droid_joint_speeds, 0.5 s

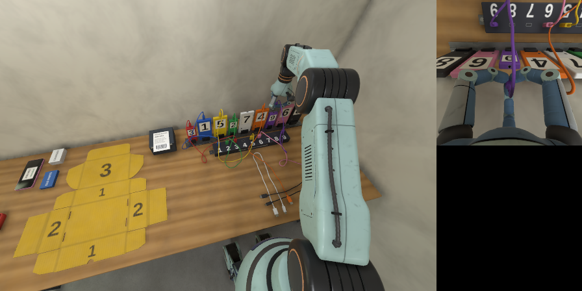R joints 22 52 50 2 72 -82, 599 -244 937, -4 0 -100, 50 86 -2, 6, tips 0 -10 130, 9 4 130, -11 6 131. Torso joints 270. Base. Camera 43 192 1509, 56 -14 -82, -24 -97 0

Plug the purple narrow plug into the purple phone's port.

[-0.01, 0.23, -0.33, -0.06, 0.32, 0.02, 1.00, 0.000, 0.000, 0.000, 0.000, 0.000, 0.000, 0.000, 0.000, 0.000, 0.000, 0.000, 0.000, 0.000]
